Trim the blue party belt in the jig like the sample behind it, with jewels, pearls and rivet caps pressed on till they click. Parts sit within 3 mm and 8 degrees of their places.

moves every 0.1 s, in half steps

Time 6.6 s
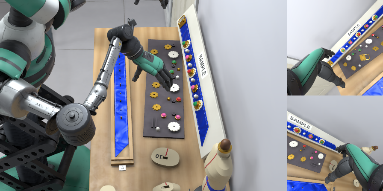C545 R512760525500600500599500483096t515488623i521606624m504606625r487607622l472604602e459733452 L512762641500600500402500517096t515512623i521394624m504394625r487393622l472396602e428770660

hold
B499496506
B498486520
B496473538
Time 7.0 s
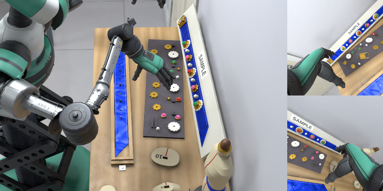C545 R512761527500600499599500487096t515488623i521606624m504606625r487607622l472604602e460733451 L507763643500600500401500513096t515512623i521394624m504394625r487393622l472396602e424769658

R496498493 L496494493 B495463552
B495459557
B496462553
B496471542
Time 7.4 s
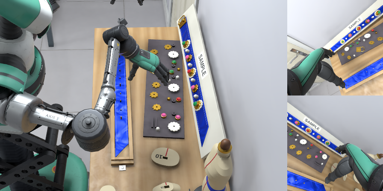C545 R509760529500600500600500503096t515488623i521606624m504606625r487607622l472604602e470733447 L485761642500600501400500498096t515512623i521394624m504394625r487393622l472396602e402770647

B498484525
hold
hold
hold
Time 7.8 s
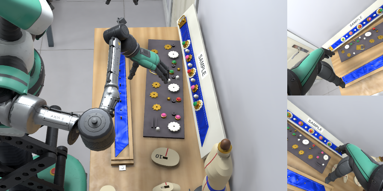C545 R509760531500600500600500505096t515488623i521606624m504606625r487607622l472604602e473733447 L483762644500600500400500495096t515512623i521394624m504394625r487393622l472396602e396770643

hold
hold
hold
hold
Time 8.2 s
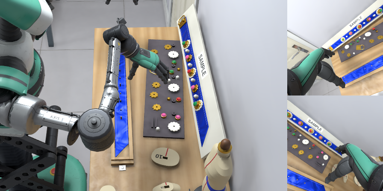C545 R509760530500600500600500505096t515488623i521606624m504606625r487607622l472604602e473733447 L482762643500600500400500495096t515512623i521394624m504394625r487393622l472396602e397770643

hold
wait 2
Lm500501500
Li498500500m500515500r500508501l500501501
Li496500500m500547485r500538496l502520507
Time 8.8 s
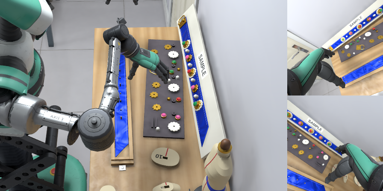C545 R509760530500600500600500505096t515488623i521606624m504606625r487607622l472604602e473733447 L482762643500600500400500495096t515512623i521394624m504398625r487395622l472396602e396770643

Li495500500m501555465r502563471l505552498
Lm502541453r502553450l507562471
Li498500500m502517465r502526452l505541452
Lr501504473l502513464
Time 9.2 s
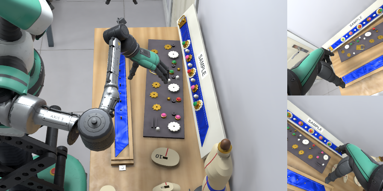C545 R509760531500600500600500505096t515488623i521606624m504606625r487607622l472604602e473733447 L482762643500600500400500495071t515512623i516396624m506455580r489460576l479462578e396770643

Lm501501495l500500483
hold
Lm500500499r500500499l500499497
L505498495500502500500l501499499
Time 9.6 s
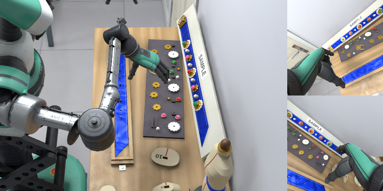C545 R509760531500600500600500505096t515488623i521606624m504606625r487607622l472604602e473733447 L483762643500600500400500495072t515512623i515394624m507456575r490460567l478462561e396770643

L513494486501504498500l501499499
L521490479501506498500
L529488469503508497500e519488507
L535486461503510495500e525486508
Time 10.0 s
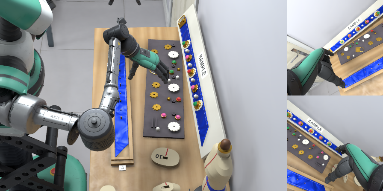C545 R509760531500600500600500505096t515488623i521606624m504606625r487607622l472604602e473733447 L487760639502600502400502499072t515512623i515394624m506456574r490460566l479461560e399767645

L539486454505512495500e526480509
L540484449505514495500e526472511
L541484445505514495500e528468511
L540486443505514495500e526466511
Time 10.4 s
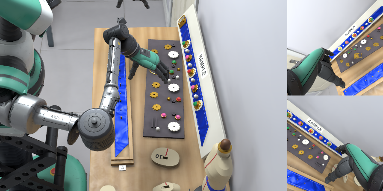C545 R509760531500600500600500505096t515488623i521606624m504606625r487607622l472604602e473732447 L495757628505600505401505509072t515512623i515394624m506456574r490460566l479461560e405761647

L536490444505514496500e524462512
L533494447506512498500e520456513
L528498453506510498500e516454512
L522504461506508498500e508450512
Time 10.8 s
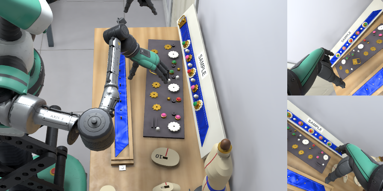C545 R509760530500600500600500505096t515488623i521606624m504606625r487607622l472604602e473732447 L502756617507599509402505518072t515512623i515394624m506456574r490460566l479461560e410751650

L517510470504504499500e499450513
L512514482504500501500e493450512
L505518495502498501500e486450510
L499522504501496502500e479452508
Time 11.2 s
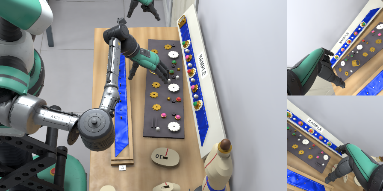C545 R509760530500600500600500505096t515488623i521606624m504606625r487607622l472604602e473733447 L505759613506599513402504520072t515512623i515394624m506456574r490460566l479461560e409741652

L496526514499492502500e475456507
L492526523497490503500e473464506
L489528528494488502500e468470505
L488526530494486502500
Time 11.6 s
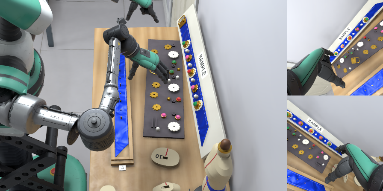C545 R509760530500600500600500505096t515488623i521606624m504606625r487607622l472604602e473732447 L503765617503599511401502513072t515512623i515394624m506456574r490460566l479461560e403733653

L484526533492486502500
L482526532492486502500e469480500
Re501506502 L483524530492486502500e471492500
L484522525492488500500e473496501
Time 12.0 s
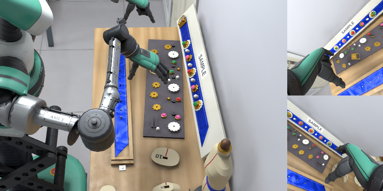C545 R509761530500600500600500505096t515488623i521606624m504606625r487607622l472604602e473733447 L500771623500600506400500503072t515512623i515394624m506456574r490460566l479461560e397729654

L486516525492488500500e473496501
L484520517492490502500e482502501
L491512511494494502500
L496508507498496499500
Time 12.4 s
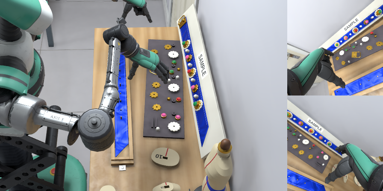C545 R509760531500600500600500505096t515488623i521606624m504606625r487607622l472604602e473733447 L497774627500600500400500495072t515512623i515394624m506456574r490460566l479461560e392729653

L497504505
L498500501500500500500
hold
hold
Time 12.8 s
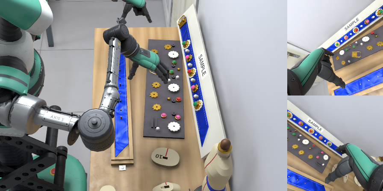C545 R509760530500600500600500505096t515488623i521606624m504606625r487607622l472604602e473733447 L497775628500600500400500495072t515512623i515394624m506456574r490460566l479461560e391729653

hold
R492498477504494501500 L519500507t500495501i500505501
R483494453509486502500 L540500518500498500500t500489502i500510502
R477492427514480504500e453512401 L561504524t500489501i500512501
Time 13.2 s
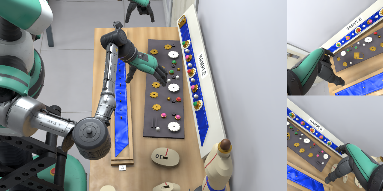C545 R506760524499600504599500512096t515488623i521606624m504606625r487607622l472604602e470735440 L503775630500600500400500494060t515505625i515402625m506456574r490460566l479461560e395730654

R473492412516474506500e431512382 L574514527500496500500t500489499i500513495
R471490404520472505500 L567544525500494500500t500490494i500511491
R468490401521472507500 L552574521500494500500t500489488i500512484
R465490400519470507500 L531592514502496499500t501489484i501510487
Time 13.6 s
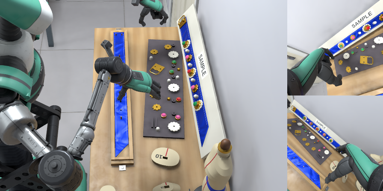C545 R499758504493598517595501532096t515488623i521606624m504606625r487607622l472604602e452737416 L516786635499600500400499491036t516490616i516420612m506456574r490460566l479461560e408735653

R467490399519470507500 L517598510502496499500t500494490i500503492
R467490399521470507500 L508594506502494499500t500495493i500502497
R467490399520472505500 L505584503t500493497i501505498m500500499r500500499l500500499
R470490402518472505500 L502566501t500499498i500501500m499500500r500500499
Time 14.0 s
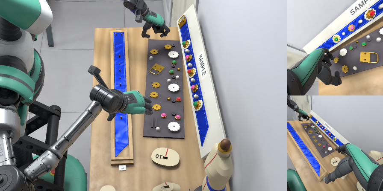C545 R491756484485595528585498552096t515488623i521606624m504606625r487607622l472604602e424733400 L518805636499600500401499488025t516482607i517425607m506456574r490460566l479461559e412740651

R474492408518474505500 L500550500499498498500t500500499m500500501r500499500
R478492423516478506500 L498526501m500500501r500500501
R483494440512482505500 L500508500l500500501
R491496467507490502500 L500500500
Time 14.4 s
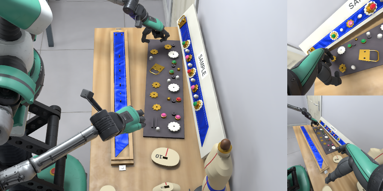C545 R486755470478591535576494564096t515488623i521606624m504606625r487607622l472604602e408727397 L518810636500600500401500487028t516483606i516423608m506456575r490460566l479461560e413741651

R497500488
hold
hold
L500518500
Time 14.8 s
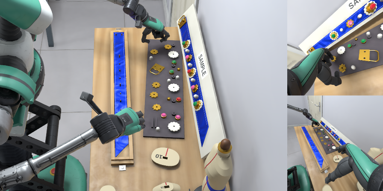C545 R486755469477591535576494564096t515488623i521606624m504606625r487607622l472604602e407726397 L518810636500600500401500487028t516483606i516423608m506456575r490460567l479461560e413741651

L500538500
L500548500e512508497
L501544502
L500536500
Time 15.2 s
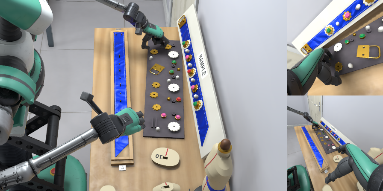C545 R486755469477591535576494564096t515488623i521606624m504606625r487607622l472604602e407727397 L518820636499600500401499487028t516483606i516423608m506456575r490460567l479461560e415743650

L498528501
L498520501
L500514500502500499500
L500508500
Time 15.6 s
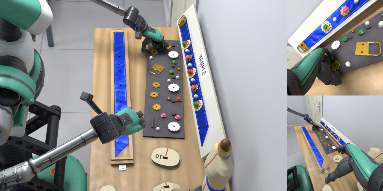C545 R486755469477591535576494564096t515488623i521606624m504606625r487607622l472604602e407727397 L518824636500600500401500487027t516483606i516424607m506456575r490460567l479461560e416745650

hold
hold
Lt501495500i501505500
hold
hold
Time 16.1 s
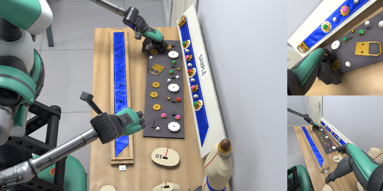C545 R486755469477591535576494564096t515488623i521606624m504606625r487607622l472604602e407727397 L518824636500600500401500487023t517479606i517426607m506456575r490460567l479461560e416745650

Lt500498500i500505500
hold
Lt500499500i500505501
Lt500497500i500504501
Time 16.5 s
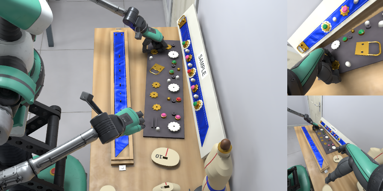C545 R486755469477591535576494564096t515488623i521606624m504606625r487607622l472604602e407727397 L518824636500600500401500487018t517477606i517431607m506456575r490460567l479461560e416745650

Li500505500
Lt500500499i500502499r500500499
Lt500498499i501504498m500500498r500500498l500500498
L500498500m500500497r500500497
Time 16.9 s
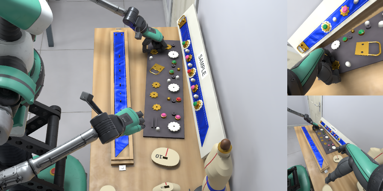C545 R486755469477591535576494564096t515488623i521606624m504606625r487607622l472604602e407727397 L518824636500600500401500487017t517477606i517433607m506456574r490460566l478461560e416745650

L500490500t501496499i501504499m500500497r500500497l501500497
L500476500t500496499m500500497r500500497
L499462498t500495498i500506498m500500497l501500498
L493446491500504500500t500494498i501507498m500500497r500499498l500500498
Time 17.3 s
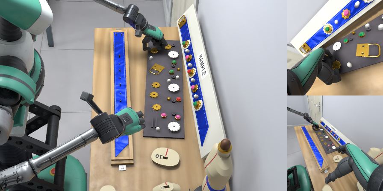C545 R486755469477591535576494564096t515488623i521606624m504606625r487607622l472604602e407727397 L518820636500600500401500487016t517475607i517432608m506456570r490460562l479461557e415744650

L482430482500512500500
L466430466498518501500t500493498i501508497m500500497r500499498l500499498
L446446447498522501500t500492497i501509496m500500497r500499497l500499498
L432470434500526500500
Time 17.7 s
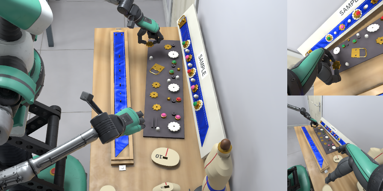C545 R486755469477591535576494564096t515488623i521606624m504606625r487607622l472604602e407727397 L511807629500600500400500499016t517475607i517433608m506456567r490459560l479460554e407738653

L426488427501530502500t501490496i502511495m500499498r500499498l500499498
L423498424499530502500
L423502424499530502500m500499498r499499498l500499498
L426504427498526501500
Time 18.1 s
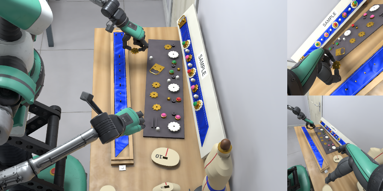C545 R486755469477591535576494564096t515488623i521606624m504606625r487607622l472604602e407727397 L494805614500600501402500520016t517475607i517433608m506455564r490458558l478459552e397732654

L431504432498522501500
L445508445500518500500
L460512461501512502500
L478516479499506502500
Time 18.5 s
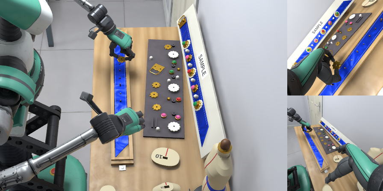C545 R486755469477591535576494564096t515488623i521606624m504606625r487607622l472604602e407727397 L482806602500600501405500533016t517475607i517433608m506455563r490458557l478458551e392729653

L492520492
L497518497
L500514500
L500510500
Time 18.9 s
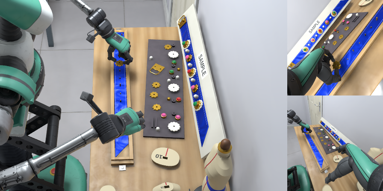C545 R486755469477591535576494564096t515488623i521606624m504606625r487607622l472604602e407727397 L481810601499600500406499533016t517475607i517433608m506455563r489458557l478458551e392730653

hold
hold
hold
L501516502
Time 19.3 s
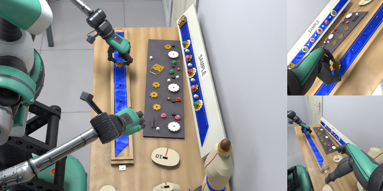C545 R486755469477591535576494564096t515488623i521606624m504606625r487607622l472604602e407727397 L481811601499600500406499533016t517475607i517433608m506455563r490458557l478458551e393730653

L501532504
L501532502
L500524500
L500518500
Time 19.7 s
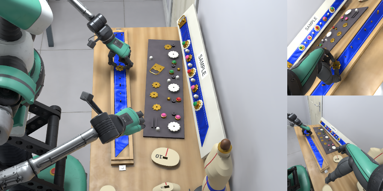C545 R486755469477591535576494564096t515488623i521606624m504606625r487607622l472604602e407727397 L481817601499600500406499533016t517475607i517433608m506455563r489458557l478458551e395732654

L499514498
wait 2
L501498502
hold
L500500500
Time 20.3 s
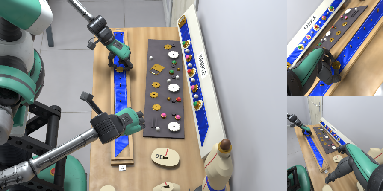C545 R486755469477591535576494564096t515488623i521606624m504606625r487607622l472604602e407727397 L481819601499600500406499533016t517475607i517433608m506455563r490458557l478458551e395733654

L500504500
L500506500
L500508500
L500508500
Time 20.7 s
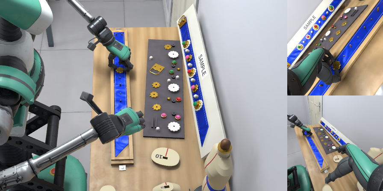C545 R486755469477591535576494564096t515488623i521606624m504606625r487607622l472604602e407727397 L481820601499600500406499534016t517475607i517433608m506455563r489458557l478458551e396734654

hold
hold
L498500501
hold
hold
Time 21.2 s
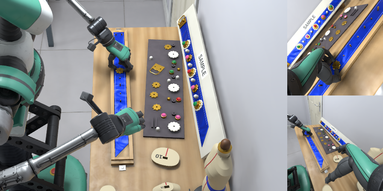C545 R486755469477591535576494564096t515488623i521606624m504606625r487607622l472604602e407727397 L481820601499600500406499533016t517475607i517433608m506455563r489458557l478458551e396734654

hold
Lt500495498i501506498
Lt500499500i500501500
Lt500501500i500499500
Lt500502500i500498500
